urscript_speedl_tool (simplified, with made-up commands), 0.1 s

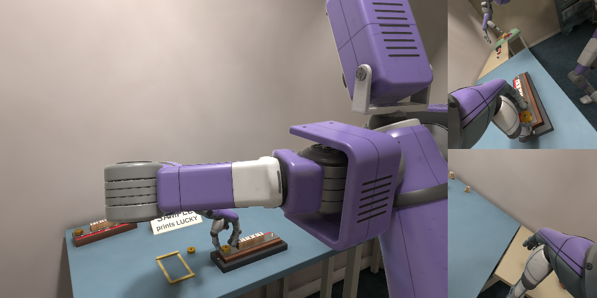R 457 377 1091, 0 100 0, -49 0 87, 96, tips 15 -12 123, 21 106 124, 4 106 125, -13 107 122. L -2 499 780, -1 100 -1, -80 -1 -60, 30, tips 15 -24 124, 24 -69 125, 6 -69 126, -10 -40 66. Base. Camera 561, 0 27 96, 100 1 0

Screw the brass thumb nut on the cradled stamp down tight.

right: speedl(in_tool([0.000, 0.000, 0.000, 0.00, 0.00, 0.00]), a=5)
right: rq_move(0)
right: set_thumb([0.000, 0.000, 0.000])
right: set_index([0.000, 0.000, 0.000])
right: set_middle([0.000, 0.000, 0.000])
right: set_ring([0.000, 0.000, 0.000])
left: speedl(in_tool([-0.003, 0.004, -0.002, 0.06, 0.02, -1.42]), a=5)
left: rq_move(174)
left: set_thumb([0.000, 0.000, 0.000])
left: set_index([0.000, 0.000, 0.000])
left: set_middle([0.000, 0.000, 0.000])
left: set_ring([0.000, 0.000, 0.000])
set_base([0.000, 0.000, 0.00])
